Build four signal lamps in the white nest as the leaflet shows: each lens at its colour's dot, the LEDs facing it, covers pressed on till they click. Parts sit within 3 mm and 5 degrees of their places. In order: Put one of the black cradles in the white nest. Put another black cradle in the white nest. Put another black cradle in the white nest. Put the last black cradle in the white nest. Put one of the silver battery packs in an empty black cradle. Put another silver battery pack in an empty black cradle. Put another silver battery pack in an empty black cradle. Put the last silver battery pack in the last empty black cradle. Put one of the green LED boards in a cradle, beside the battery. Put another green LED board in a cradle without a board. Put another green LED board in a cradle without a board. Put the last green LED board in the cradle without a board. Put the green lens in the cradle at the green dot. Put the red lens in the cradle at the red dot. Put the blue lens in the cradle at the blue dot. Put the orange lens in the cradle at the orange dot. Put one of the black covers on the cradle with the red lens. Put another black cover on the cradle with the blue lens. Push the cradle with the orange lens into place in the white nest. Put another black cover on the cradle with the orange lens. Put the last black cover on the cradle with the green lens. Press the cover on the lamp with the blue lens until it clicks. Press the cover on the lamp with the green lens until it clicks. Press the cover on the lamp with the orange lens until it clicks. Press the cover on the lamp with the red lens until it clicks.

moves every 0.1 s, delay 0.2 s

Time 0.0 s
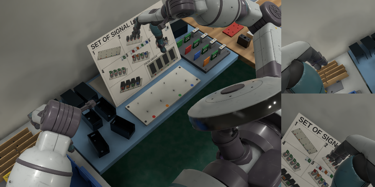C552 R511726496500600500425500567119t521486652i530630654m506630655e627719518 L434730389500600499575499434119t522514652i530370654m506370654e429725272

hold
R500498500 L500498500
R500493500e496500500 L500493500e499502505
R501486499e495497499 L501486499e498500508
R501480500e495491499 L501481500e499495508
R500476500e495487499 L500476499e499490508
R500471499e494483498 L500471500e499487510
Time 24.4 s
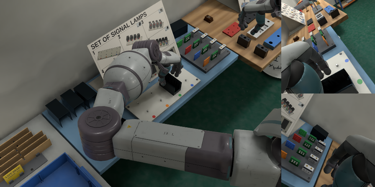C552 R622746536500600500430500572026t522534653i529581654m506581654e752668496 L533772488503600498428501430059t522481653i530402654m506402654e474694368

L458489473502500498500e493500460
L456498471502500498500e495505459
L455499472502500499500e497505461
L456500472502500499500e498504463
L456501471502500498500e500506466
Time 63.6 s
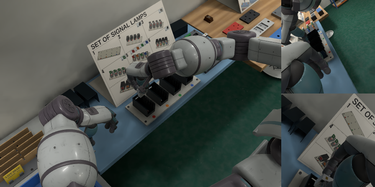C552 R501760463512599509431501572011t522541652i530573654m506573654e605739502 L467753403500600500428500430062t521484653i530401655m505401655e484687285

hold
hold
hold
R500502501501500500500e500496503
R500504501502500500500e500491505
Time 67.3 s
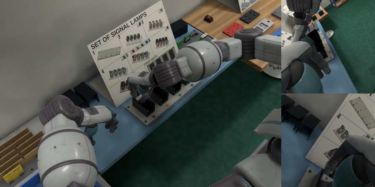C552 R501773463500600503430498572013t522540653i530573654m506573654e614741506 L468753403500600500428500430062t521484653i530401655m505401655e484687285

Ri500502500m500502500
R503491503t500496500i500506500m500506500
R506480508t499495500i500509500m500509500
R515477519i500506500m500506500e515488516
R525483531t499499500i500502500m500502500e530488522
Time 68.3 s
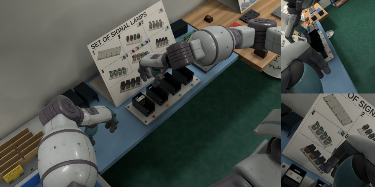C552 R515764480500600503430498572027t521534652i530582654m506582654e630735517 L468753403500600500428500430062t521484653i530401655m505401655e484687285

R534501541t500500501e549490513
R533500542499501500500e547489510
R533500542e548488508
R533500541e548487506
R533500541e547487505
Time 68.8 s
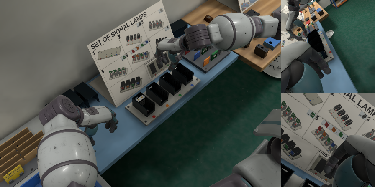C552 R532764502500600502430498572027t521534653i530582654m506582654e657730524 L468753403500600500428500430062t521484653i530401655m505401655e484687285

R533500542e545486503
R533500542e544485501
R533499542499500500500e543483499
R533501542e541484498
R533500542e539484496
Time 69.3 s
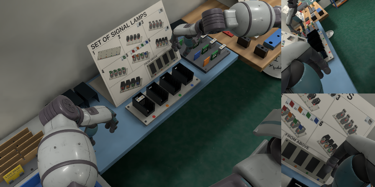C552 R552764526500600502431499572027t521534653i530582654m506582654e686721526 L468753403500600500428500430062t521484653i530401655m505401655e484687285

R533500542e537484495
R533500541e534485494
R533502541e532485494
R531504540e528486494
R529509537e524489494
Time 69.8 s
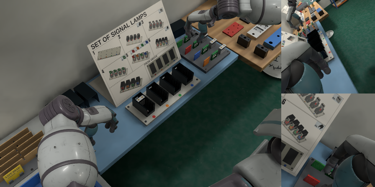C552 R570764548500600501430500572027t521534653i530582654m506582654e705713524 L468753403500600500428500430062t521484653i530401655m505401655e484687285

R522514528
R514516517
R506511508
R502505502500500500500
R500501500
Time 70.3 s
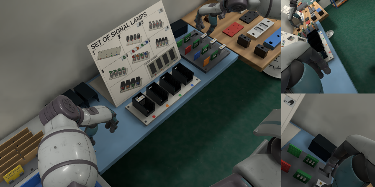C552 R581770563500600500430500572027t521534653i530582654m506582654e713710521 L468753403500600500428500430062t521484653i530401655m505401655e484687285

hold
hold
R499507500
R498516500
R498520500
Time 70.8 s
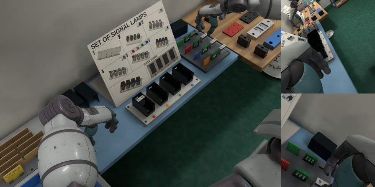C552 R581771563500600500430500572027t521534653i530582654m506582654e713710521 L468753403500600500428500430062t521484653i530401655m505401655e484687285

R499518500
R500512500
hold
hold
Rt500502500
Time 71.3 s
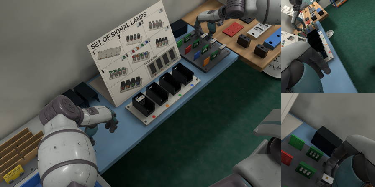C552 R581779563500600500430500572027t521534653i530582654m506582654e712714521 L468753403500600500428500430062t521484653i530401655m505401655e484687285

Rt500505500i500497501m500496501
Rt500506500i500496501
Rt500505500i500495500m500495500
Rt500505500i500493500m500494500
Rt500505500i500493500m500494500
Rt500500499i500493500m499498500
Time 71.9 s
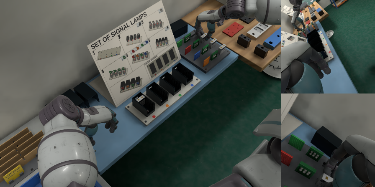C552 R581779563500600500430500572016t521541654i530577655m506577655e712714521 L468753403500600500428500430062t521484653i530401655m505401655e484687285

Rt500506498i500497498m500499499
Rt501512496i500495497m500498498
Rt502517495i500492496m500496498
R500499500
R500488500
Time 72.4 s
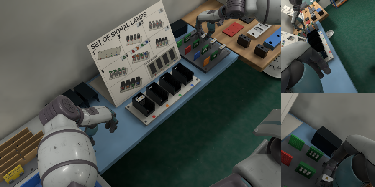C552 R581779563500600500430500572012t521542653i530574655m506575655e712714521 L468753403500600500428500430062t521484653i530401655m505401655e484687285

R500474500t501514496
R498461497i499491497
R495455492e496485505
R485462481500500499500
R475476468501500498500
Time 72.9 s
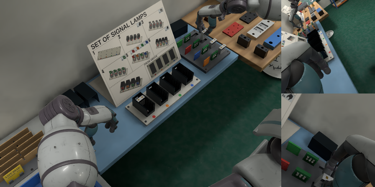C552 R580767562500600500430499572011t521543653i530574654m506575655e712709522 L468753403500600500428500430062t521484653i530401655m505401655e484687285

R468491458
R466496457501500498500
R467499456501500498500e462513508
R467499456501500498500
R467499456502500498500
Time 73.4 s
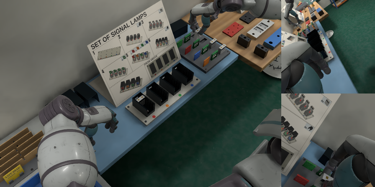C552 R568758546502600502431500572011t521543653i530574654m506575655e701713525 L468753403500600500428500430062t521484653i530401655m505401655e484687285

R466501456501500498500
R466500456501500498500e452513503
R467500457502500498500e450510501
R467499457502500498500e449511499
R467500456501499498500e447511496
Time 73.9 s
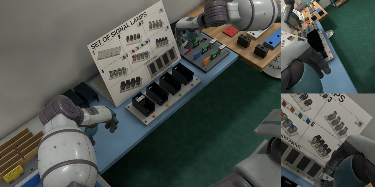C552 R550758523505600504431500572011t521543653i530574654m506575655e677721528 L468753403500600500428500430062t521484653i530401655m505401655e484687285

R467500456501499498500e447509494
R467500456501500498500e445509491
R467500456502500498500e445508488
R467500456e445507485
R468500458502500499500e448505484
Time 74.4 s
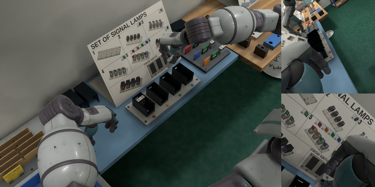C552 R533758500508599507431501572011t521543653i530574654m506575655e649726525 L468753403500600500428500430062t521484653i530401655m505401655e484687285

R470504460501500498500e451506482
R476505468501500499500e462505484
R483508478e476505488
R491507489
hold
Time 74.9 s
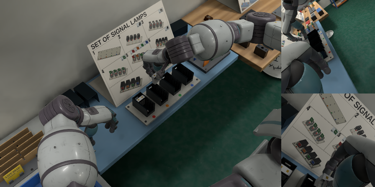C552 R517759479511599509431501572011t521543653i530574654m506575655e623729517 L467753403500600500428500430062t521484653i530401655m505401655e484687285

R501500500500499500500
hold
R500500499500500500500
R500502499501501500500
R500504499502501499500
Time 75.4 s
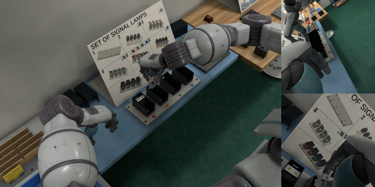C552 R515761476511599509430501572011t521543653i530574654m506575655e620730515 L468753403500600500428500430062t521484653i530401655m505401655e484687285

R501505499503500498500m501495497
R501505499503500498500
R501505500
R500505500
R499504500
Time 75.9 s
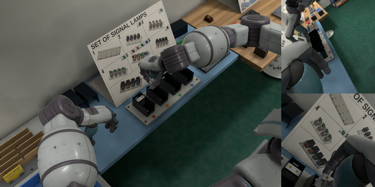C552 R515763476513598513431499572011t521543653i530574654m506575654e619730514 L468753403500600500428500430062t521484653i530401655m505401655e484687285

R499503499
R500502499499500501500
R501503500498500502500
R502504503497500504500
R504505504495500506500
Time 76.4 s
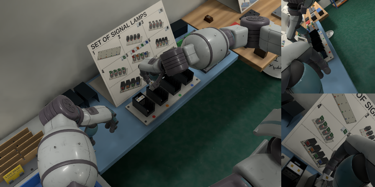C552 R515765476513598513431500572011t521543653i530574654m506575654e619731514 L468753403500600500428500430062t521484653i530401655m505401655e484687285

R504505504494500506500
R504504503495500505500
R503505502497500504500
R501506501498500502500
R500506500
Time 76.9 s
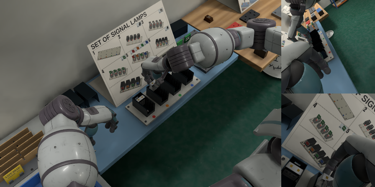C552 R516767477504600505431499573011t521543653i530574654m506575654e627735516 L468753403500600500428500430062t521484653i530401655m505401655e484687285

R500506500e500499500
R500505500
R500505500
R500506500
R500506500
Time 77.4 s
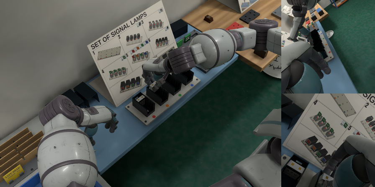C552 R516770477502600503431499573011t521543653i530574654m506575654e630737516 L468753403500600500428500430062t521484653i530401655m505401655e484687285

R500505500
R500505500
R500503500
R500502500
hold
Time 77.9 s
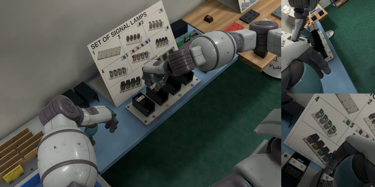C552 R516773477502600503431499573011t521543653i530574654m506575654e631738515 L468753403500600500428500430062t521484653i530401655m505401655e484687285

hold
Rt502513497i500492498m500496499
Rt501506499i500496499m500498500
Rt500500499i500500499m500500499
Rt500500499i500501500m500501500
Rt500500499m500501500
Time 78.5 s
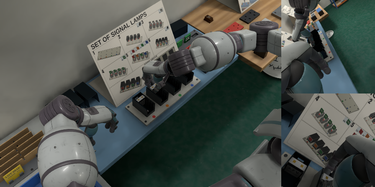C552 R516773477502600503431499573013t521541653i530574654m506575654e631738515 L468753403500600500428500430062t521484653i530401655m505401655e484687285

Rt500499500i500501500m500502500
Rt500499500i500503500m500503500
Rt500498500i500504500m500504500
Rt500499500
R502492503t500496500i500507500m500506500
R505480506t500496500i500508500m500508501
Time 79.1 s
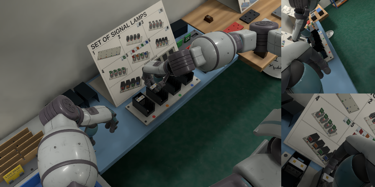C552 R516773477502600503431499573017t521539653i530576654m506577653e631738515 L468753403500600500428500430062t521484653i530401655m505401655e484687285

R515476516i500505500m500504501e515486512
R528482528i500500501m500499501e533485517
R536489537e547487518
R538495539499500500500t501499500i500498500e552489515
R538499539e554490513
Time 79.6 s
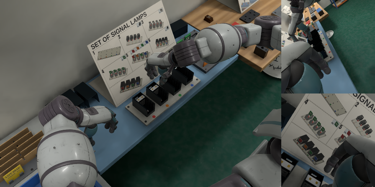C552 R522765484502600504431499572028t521535653i530584654m506584655e638734520 L467753403500600500428500430062t521484653i530401655m505401655e484687285

R537500539499500500500e555489510
R537500539e555487508
R537499539e554485505
R538501538499500500500e554485502
R537499539e553481501
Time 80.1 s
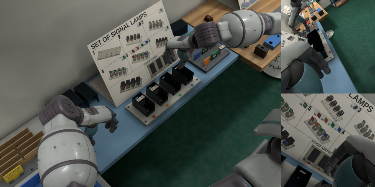C552 R542764504502600503431499572027t522534653i530582654m506582655e666727526 L467753403500600500428500430062t521484653i530401655m505401655e484687285

R537500539
R537500539
R538500538499500501500
R538500538
R538500539e543477491
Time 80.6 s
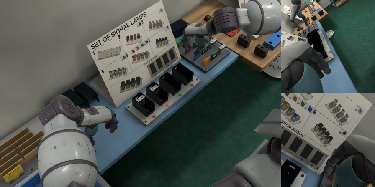C552 R565764527502600502431500572027t522534653i530582654m506582655e699716525 L468753403500600500428500430062t521484653i530401655m505401655e484687285

R537501539e540475491
R536503538
R534508535499500501500
R526512526
R516516517
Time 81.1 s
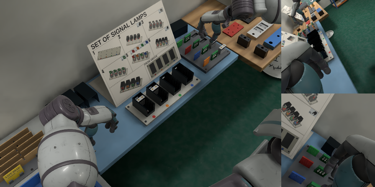C552 R585765547501600501431500572027t522534653i530582654m506582655e719705519 L468753403500600500428500430062t521484653i530401655m505401655e484687285

R507513508
R502506503
hold
hold
R501509499
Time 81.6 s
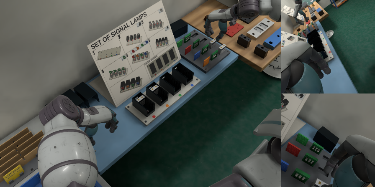C552 R591770553500600500431500572027t522534653i530582654m506582655e723704518 L468753403500600500428500430062t521484653i530401655m505401655e484687285

R501519499
R500522499
R499518500500499500500
R500511500
R500504500500500500500
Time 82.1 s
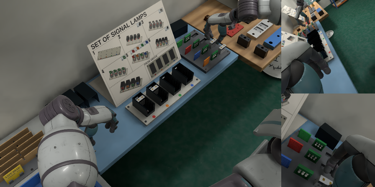C552 R591776553500600500431500572027t522534653i530582654m506582655e722706517 L468753403500600500428500430062t521484653i530401655m505401655e484687285

hold
Ri500499500m500498500
Rt500504500i500495500m500495500
Rm500495500
Ri500495500m500494500
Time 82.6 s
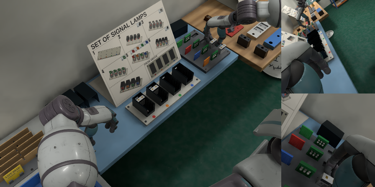C552 R591779553500600500430500572026t522534653i530581654m506581655e722707517 L468753403500600500428500430062t521484653i530401655m505401655e484687285

Rt500503500i500495500m500494500
Rt500503500i500495500m500494499
Rt499503500i500495500m500497499
Rt500499500i500499500m500499500
Rt500505499i500497499m500498499
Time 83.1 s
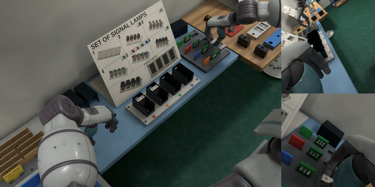C552 R591779553500600500430500572014t522539653i530573655m506573655e722707517 L468753403500600500428500430062t521484653i530401655m505401655e484687285

Rt501511497i500494497m500496498
R500498500t501515496i500492497m500495498
R500486500
R500471499i500492497m500494498
R497458497
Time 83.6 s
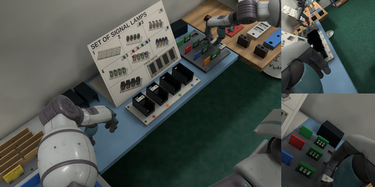C552 R591778553500600500430500572011t522540653i530572654m506572655e722707517 L468753403500600500428500430062t521484653i530401655m505401655e484687285

R492455492500500499500e495489505
R480465480501500498500e482498510
R469480468501500498500
R462492461501500498500
R460497460502500498500
